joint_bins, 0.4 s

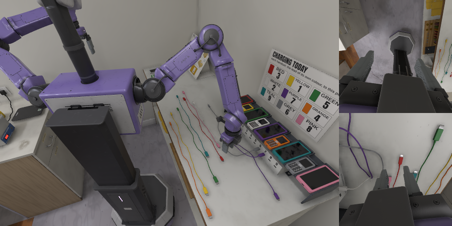R joints 150 46 -92 121 79 -38 -5, -9 -578 102, 0 0 -100, -62 78 0, 36. L joints 156 43 60 107 97 120 -167, 387 173 488, 0 0 -100, 0 -100 0, 94. Torso joints 833. Base. Camera -519 -354 828, 73 7 -67, 2 -100 -9

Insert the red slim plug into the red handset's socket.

134 144 135 129 151 146 145 97 128 128 128 128 128 128 128 255 128 128 128 128
